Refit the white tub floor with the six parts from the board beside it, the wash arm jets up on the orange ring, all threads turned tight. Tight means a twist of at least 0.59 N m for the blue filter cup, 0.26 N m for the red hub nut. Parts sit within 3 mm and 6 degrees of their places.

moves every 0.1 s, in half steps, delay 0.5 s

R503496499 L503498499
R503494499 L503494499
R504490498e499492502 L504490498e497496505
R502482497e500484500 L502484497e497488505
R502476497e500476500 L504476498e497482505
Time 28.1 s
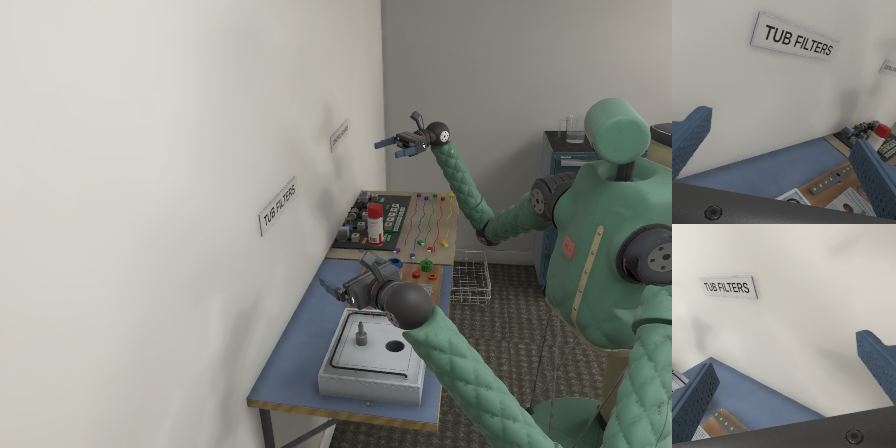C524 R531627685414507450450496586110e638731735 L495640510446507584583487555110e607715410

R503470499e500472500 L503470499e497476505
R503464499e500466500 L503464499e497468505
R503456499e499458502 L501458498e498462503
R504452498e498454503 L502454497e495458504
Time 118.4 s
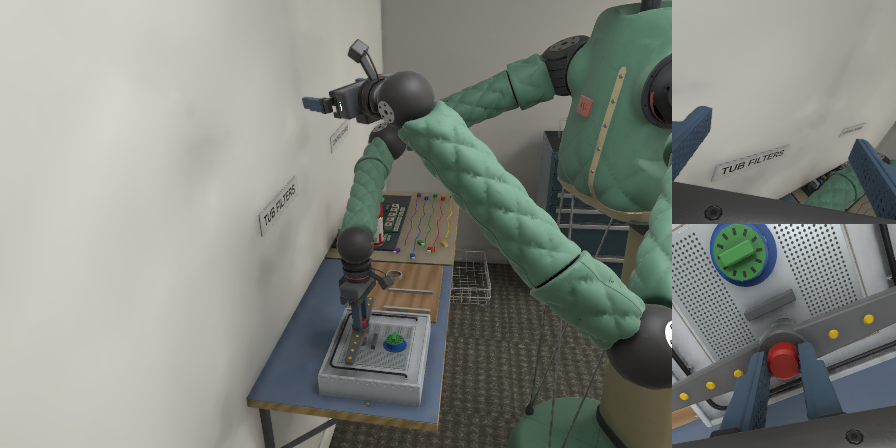C524 R503692533501600500448500415024e533609653 L495545509446507584583487555110e607619409

R497498501500606500500
R497498501500604500500
R497498501500606500500
R497498501500604500500
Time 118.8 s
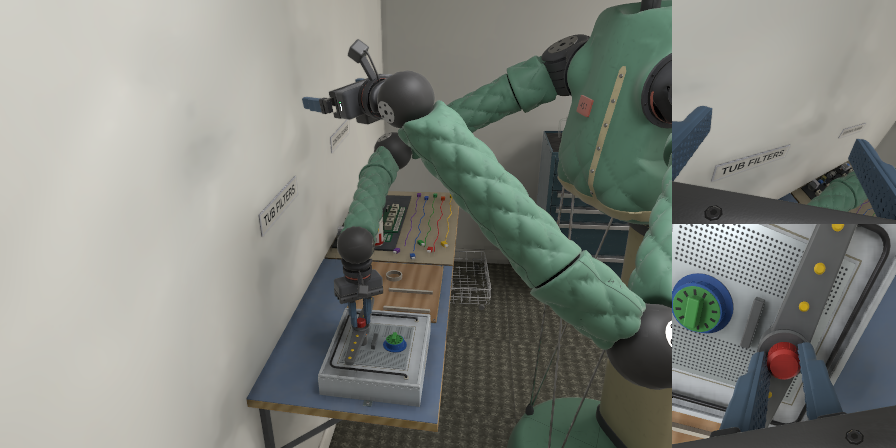C524 R502692533500600500403500475024e537617653 L496545509446507584583487555110e607619409

R496498502500604500500
R498498503500604500500
R498498503500606500500
R498498503500604500500e530548476
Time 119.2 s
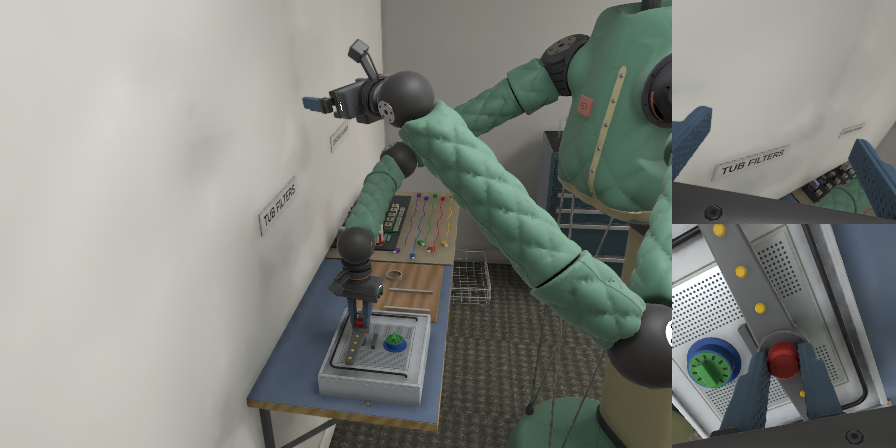C524 R502692533500600500414500551024e541625653 L496545509446507584583487555110e607619409

R498498503502604501500
R498498503502604501500
R498498503500606500500
R498498503502604501500
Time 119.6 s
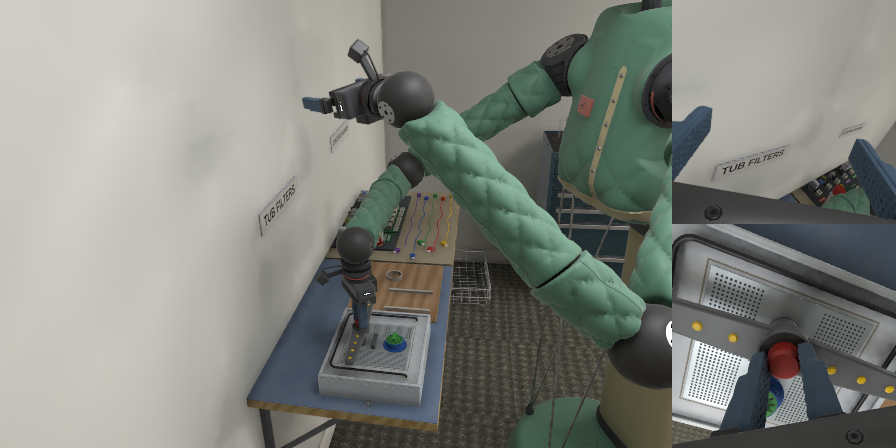C524 R502692533501600500484500599024e548635651 L495545509446507584583487555110e607619409

R498498503502604501500
R498498503502604501500
R498498503502602501500
R500498500500592500500
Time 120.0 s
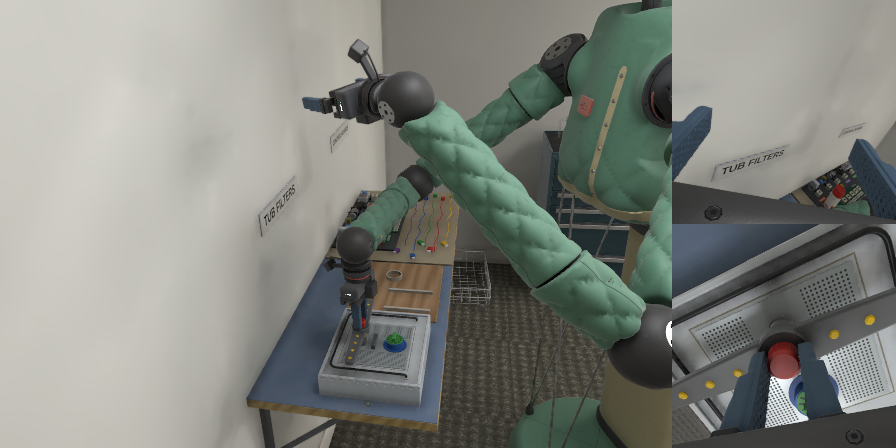C524 R502692533501600500558500581024e555645648 L496545509446507584583487555110e607619409

R501498498499574502500e532536461
R499498497499544502500
hold
hold
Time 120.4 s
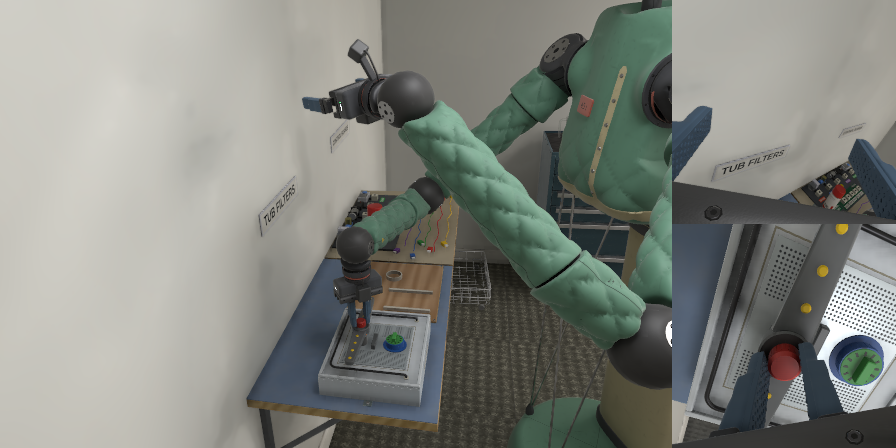C524 R502692534501600501598499519025e563654643 L495545509446507584583487555110e607619409

hold
R498498499499504502513
hold
hold
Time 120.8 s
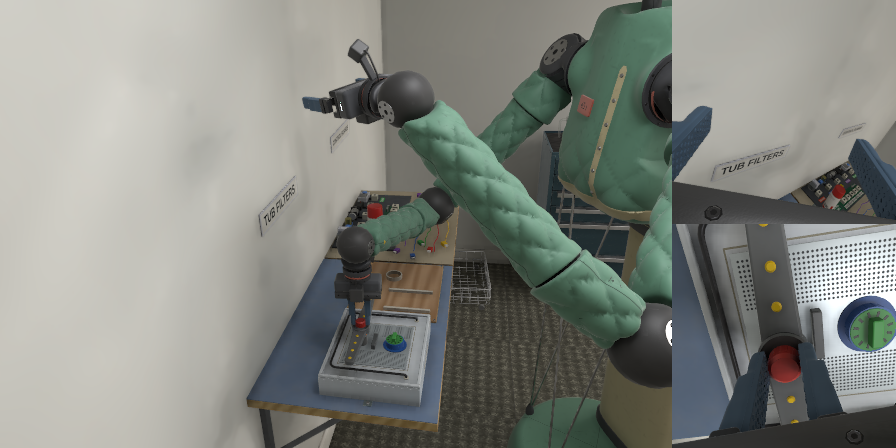C524 R503692534501600501599499485024e567659640 L496545509446507584583487555110e607619409

hold
hold
hold
hold
hold
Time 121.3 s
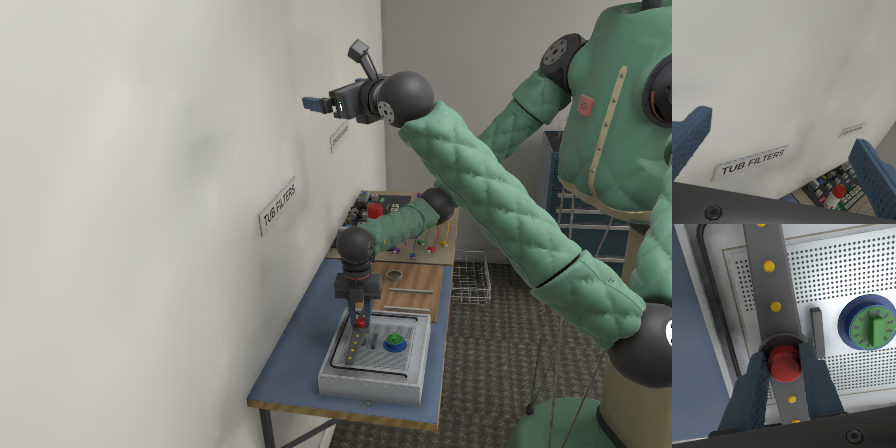C524 R502692533501600501599500484037e568660639 L495545509446507584583486555110e607619409

R502490501
R502480501500500500540
R501460503500500500540
R504442505500500500540
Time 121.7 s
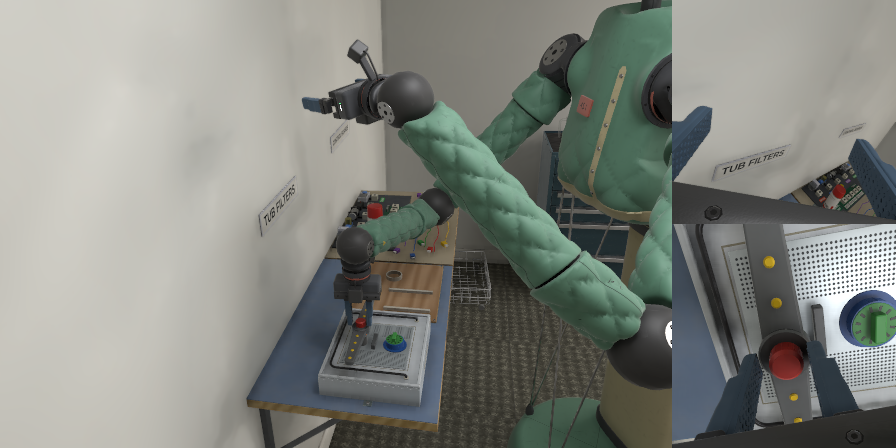C524 R502692533500600500599500483037e568660639 L495545509446507584583487555110e607619409

R513428509500500500540
R522422514500500500534
R535428523
R543440529
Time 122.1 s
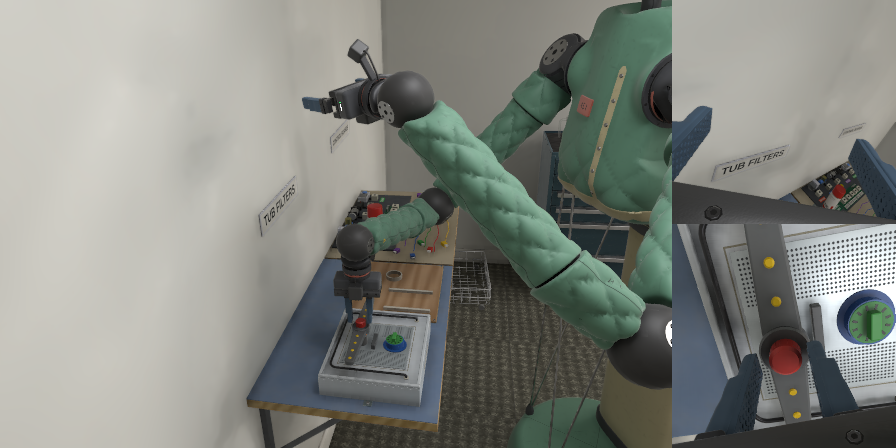C524 R502688533500600500599500483054e567659639 L495545509446507584583487555110e607619409

R540460524
R527478518e492490516
R515490510e488488511
Re492492502
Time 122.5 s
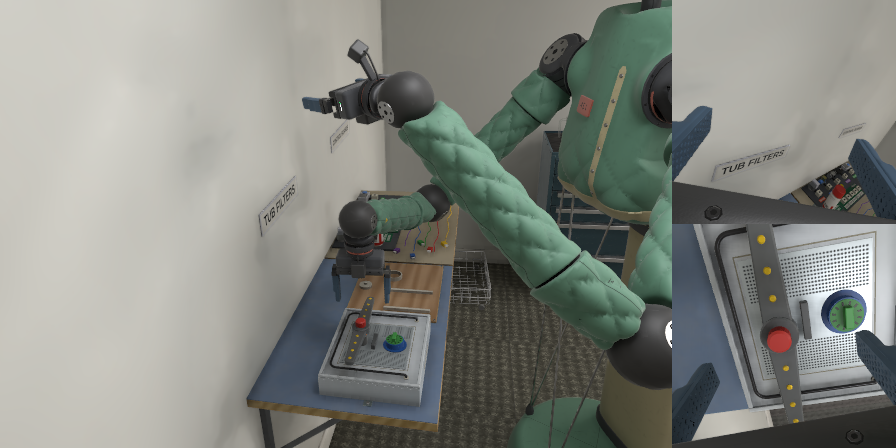C524 R505675535500600500599500483110e565657640 L495545509446507584583487555110e607619409

hold
hold
hold
hold
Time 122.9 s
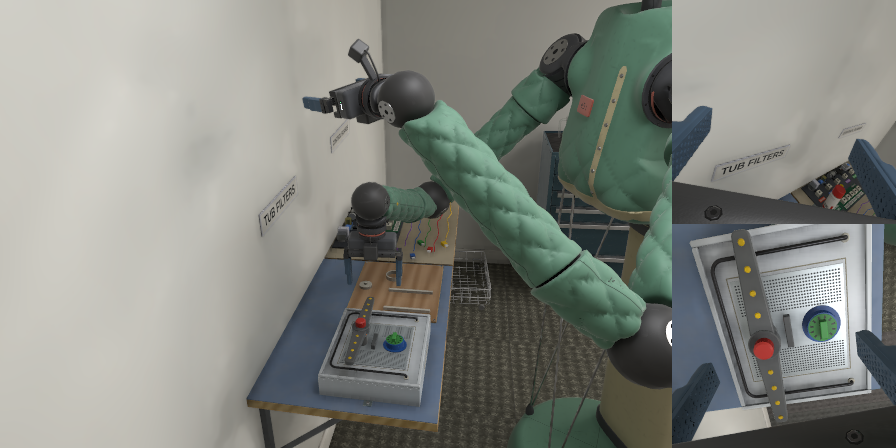C524 R512667540500600501599500483110e565656645 L496545509446507584583487555110e607619409

hold
hold
hold
hold
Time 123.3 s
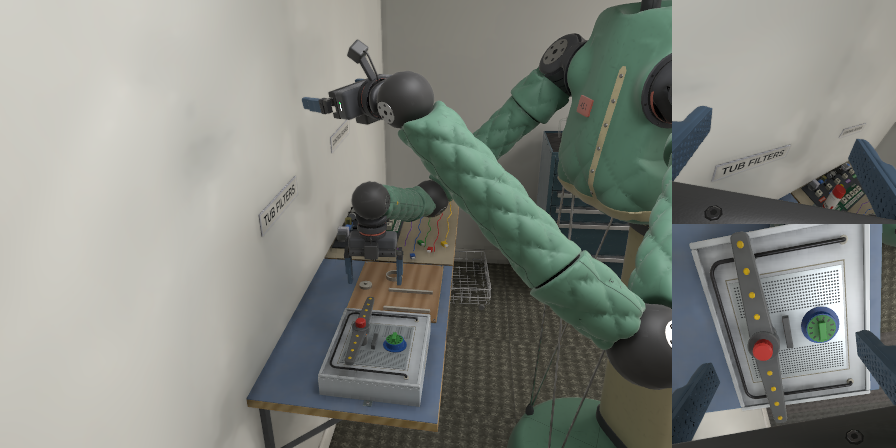C524 R513667540500600501599500483110e565656646 L495545509446507584583487555110e607619409

hold
hold
hold
hold
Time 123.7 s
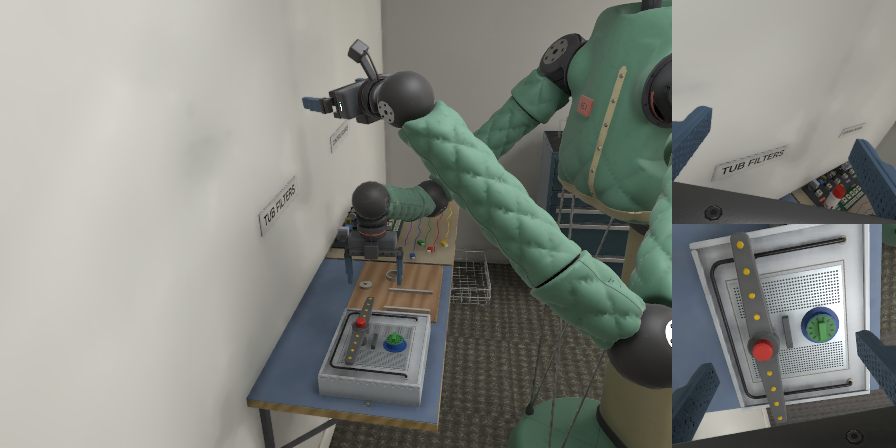C524 R513667540500600501599500483110e565656646 L495545509446507584583487555110e607619409

hold
hold
hold
hold
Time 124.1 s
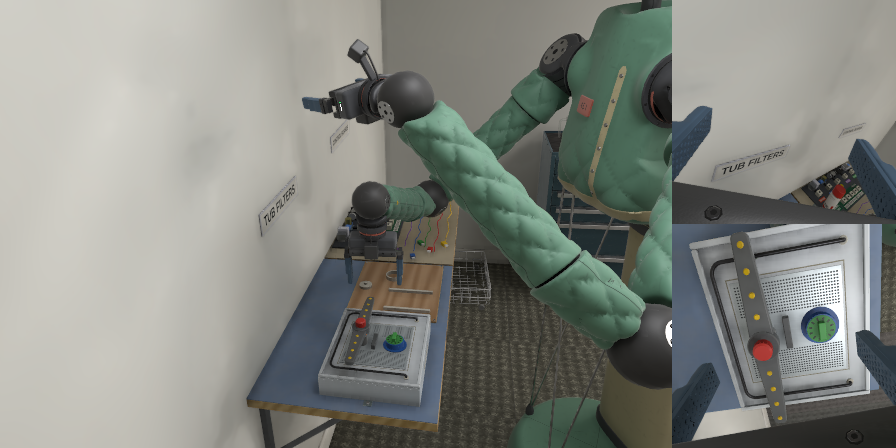C524 R513667540500600501599500483110e565656646 L495545509446507584583487555110e607619409

done
